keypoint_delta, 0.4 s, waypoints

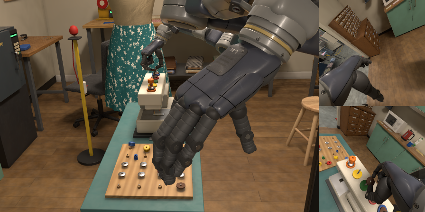R -45 406 1369, 5 99 -13, -92 0 -40, 13, tips 18 26 108, 18 65 108, 7 45 63, -10 43 56, -22 42 51. L 51 210 338, 0 100 0, 95 0 31, 96, tips 15 12 123, 21 -106 124, 4 -106 125, -13 -107 122, -28 -104 102. Base. Camera 661, -2 39 92, 100 4 0

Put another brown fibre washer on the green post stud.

R500506500487500496511500506t499509496i502489495m500500501r500500500l501500501 L500500499500500501500500501
